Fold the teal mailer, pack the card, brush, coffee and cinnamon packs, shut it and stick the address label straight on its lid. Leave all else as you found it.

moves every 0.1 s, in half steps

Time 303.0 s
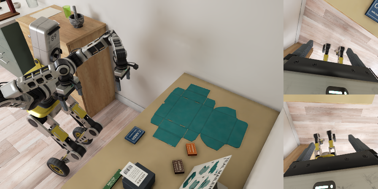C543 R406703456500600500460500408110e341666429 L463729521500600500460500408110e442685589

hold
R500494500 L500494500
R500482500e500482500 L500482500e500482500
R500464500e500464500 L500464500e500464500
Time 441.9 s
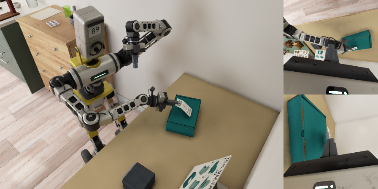C543 R543735484593531518530405506000e429720438 L484688506504590457590516542000e526666580

R501512498 L540526486505526489500
R500524500 L582552474510554476500
R500532500e494540508 L602564469512564472500
R498530499500502500500e494540510 L599562470510566472500
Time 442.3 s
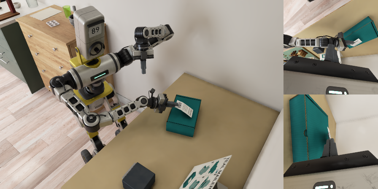C543 R543740484593531518530405506000e429724439 L498696502503592461599502513000e531675580

R498530499 L597562469510566472500
R500528500 L600562468511566474500
R501530498500502500500 L600562468510566476500
R500528500 L600562468510566476500e509522489
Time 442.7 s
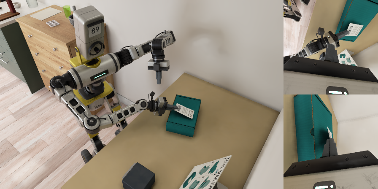C543 R543746484594531517531405506000e428730441 L519710495502594467592485464000e534684579

R499528502e492538514 L600562468510568476500
R498526499500502500500e492536514 L600560468509568478500
R498518499 L600560468511568479500
R500506500 L600560468510568480500
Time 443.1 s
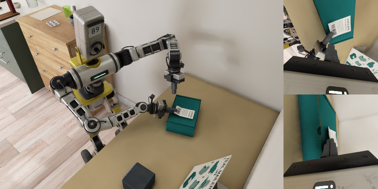C543 R543751484594531516531405505000e426736444 L540723489502596474560478423000e536687573

L598562467510570482500
L598562467510568482500
L586562471509560484500
L568566476505548489500
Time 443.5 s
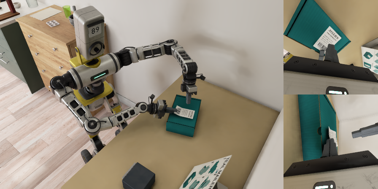C543 R543751484594531515531405505000e427736444 L560737483502598480514480403000e538691562

L540572486503528493500
L516572494
L503552497499502497500
L501530498
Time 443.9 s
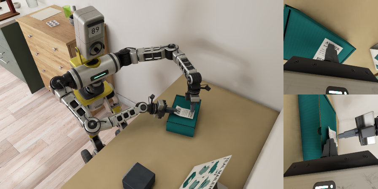C543 R543751484594531516531405505000e427736444 L566751481503598481501481402000e539696559

L501520498e500500500
L498518499
R500500500 L498510499
R500498500502500501510
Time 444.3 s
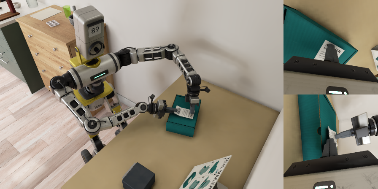C543 R543751484594531515531405506000e427736444 L566753481503598480501480402000e539696559

R500498500502500501508
hold
L500506500
R498500499
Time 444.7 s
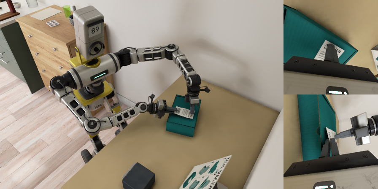C543 R543751484594531516531405505006e427736444 L566753481503598480501480402000e539696559

R486500496
R474500496
R464500494
R462500493
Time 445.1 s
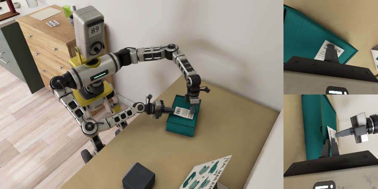C543 R538751483594531516531405505006e423738441 L566753481503598481501480402000e539696559

R452496491
R446492490e455522479
R464494494e468520489
R488498497
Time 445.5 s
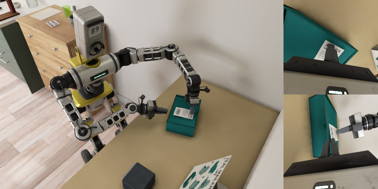C543 R528749482594531516531405505006e415742437 L566753481503598481501481402000e539696559

hold
hold
hold
hold
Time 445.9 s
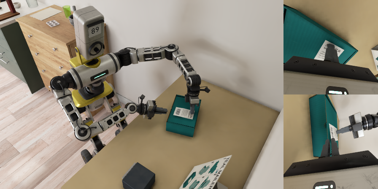C543 R528749482594531516531405505006e414742437 L566753481503598481501480402000e539696559

R502502501
hold
hold
R502500501
hold
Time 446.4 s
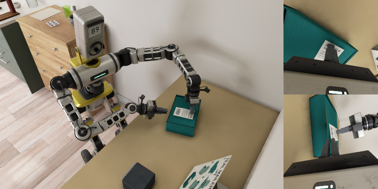C543 R528749482594531516531405505006e415742438 L566753481503598481501480402000e539696559

R498496499 L500504500
R483470495 L500486500
R465444490499500502500 L497470501502504501500
R444442479497500507500e470452453 L494472498509518495500
